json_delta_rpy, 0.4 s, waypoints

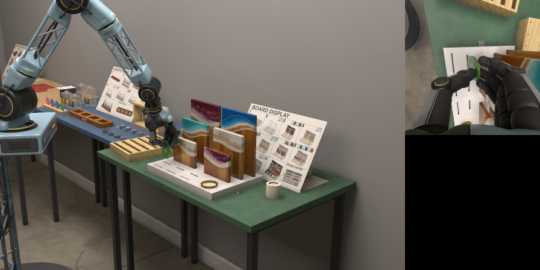R 648 76 126, 20 31 -93, 82 47 33, 0, tips 0 -4 173, 30 21 178, 0 19 179, -30 21 178. Base. Camera 595 -2060 812, 10 95 -29, 99 -10 0

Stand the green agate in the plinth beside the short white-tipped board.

{"arm": {"position": {"x": 5.5, "y": -1.6, "z": -11.1}, "rotation": {"roll": 2.7, "pitch": 3.6, "yaw": 1.4}, "thumb": {"thumb_x": 0.0, "thumb_y": 10.0, "thumb_z": -5.4}, "index": {"index_x": 0.0, "index_y": 0.3, "index_z": 0.7}, "middle": {"middle_x": 0.0, "middle_y": -16.4, "middle_z": -6.6}, "ring": {"ring_x": 0.0, "ring_y": 0.7, "ring_z": 0.0}}}
